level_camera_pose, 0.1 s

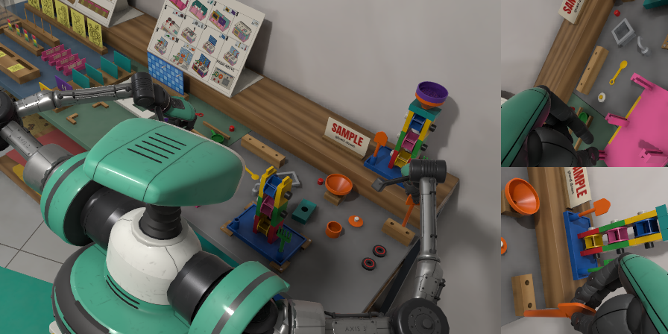R 498 860 870, 40 92 1, -4 0 100, 0, tips 15 40 124, 24 53 125, 6 54 125, -10 43 56, -22 42 51. L -106 881 1072, -11 97 24, -90 1 -44, 0, tips 15 -37 124, 16 -57 126, 6 -44 74, -10 -40 66, -21 -39 59. Base. Camera 1079, 7 67 73, 99 -10 0
R625715468540592501496500600000t500500500i500500500m500500500r500500500l500500500 L473720518489597524410501456000t500500500i500500500m500500500r500500500l500500500 B500500500

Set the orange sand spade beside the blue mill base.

R616709459540592497506501600000t502516493i498491496m500492496 Lt500500499i500499500m500500499l501500499
